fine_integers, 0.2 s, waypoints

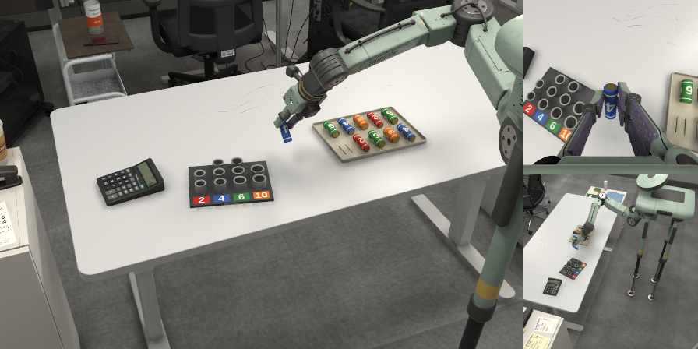R 696 349 136, 53 21 -82, 26 -96 -8, 21. Base. Camera -512 848 956, 75 -27 -61, -35 -94 -1
69588,34893,13642,-28337,-3352,-8727,2126,0,0,0

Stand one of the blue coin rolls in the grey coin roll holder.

69571,38223,13710,-27289,-3836,-10763,1242,-15,18,0
